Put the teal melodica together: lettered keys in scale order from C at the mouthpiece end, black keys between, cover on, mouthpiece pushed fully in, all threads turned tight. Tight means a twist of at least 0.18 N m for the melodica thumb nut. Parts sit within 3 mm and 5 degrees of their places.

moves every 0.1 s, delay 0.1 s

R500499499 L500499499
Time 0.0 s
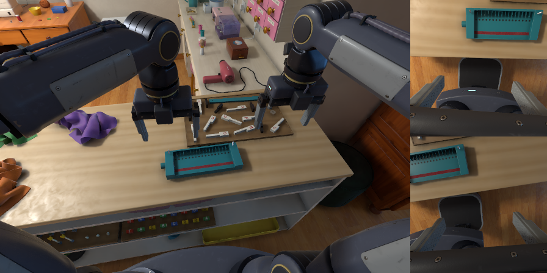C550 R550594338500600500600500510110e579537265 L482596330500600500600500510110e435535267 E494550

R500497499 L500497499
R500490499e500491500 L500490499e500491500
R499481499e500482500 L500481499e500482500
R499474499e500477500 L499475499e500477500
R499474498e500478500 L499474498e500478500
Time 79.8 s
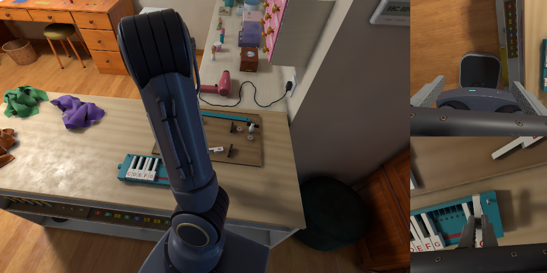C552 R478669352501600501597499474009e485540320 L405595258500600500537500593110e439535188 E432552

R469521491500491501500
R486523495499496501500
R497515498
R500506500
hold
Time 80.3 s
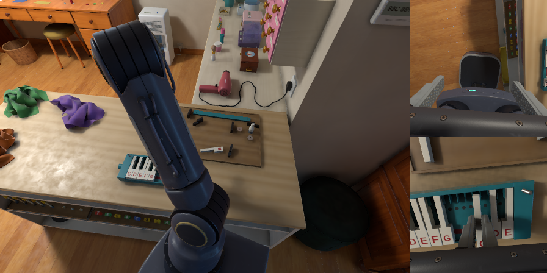C552 R467678349501600500599499485009e473546324 L405595258500600500537500593110e440535188 E432552

hold
R500501499501500500500
R501503499501499501500
R501505499
R501506500
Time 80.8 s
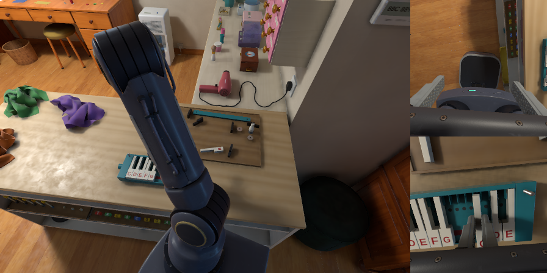C552 R467680349500600501599500486009e473546325 L405595258500600500537500593110e440535188 E432552

R501506500
R501506500500499500500
R501506499500498500500
R501506499
R501503499501499500500
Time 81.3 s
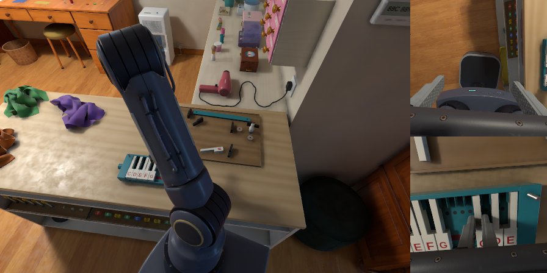C552 R467683349500600501599500488009e472549328 L405595258500600500537500593110e439535188 E432552

hold
hold
R501500499500500500510
R501500499500500500507
hold
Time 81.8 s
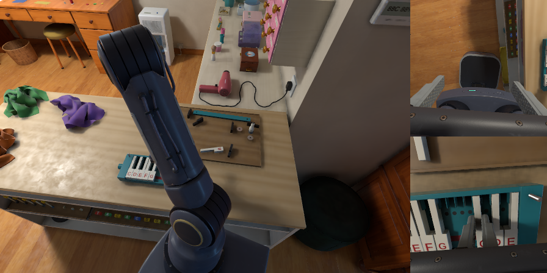C552 R467684349500600501599500488009e472549329 L405595258500600500537500593110e439535188 E432552

hold
hold
hold
hold
hold
R502484500
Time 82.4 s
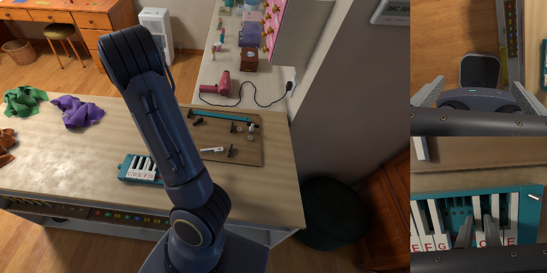C552 R467684349500600501599500488016e472549329 L405595258500600500537500593110e439535188 E432552

R506469502500499500500
R521464509500496500500
R540471517500494500529
R554484525500493500500
R561494528500491500500
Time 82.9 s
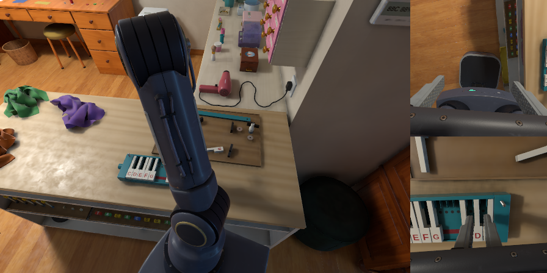C552 R478671355500600501600500494016e483541322 L405595258500600500537500593110e439535188 E432552

R564499529500491500500
R563500528500491500500
R558501527500492499500
R552504523500493499500
R538511516500495500500
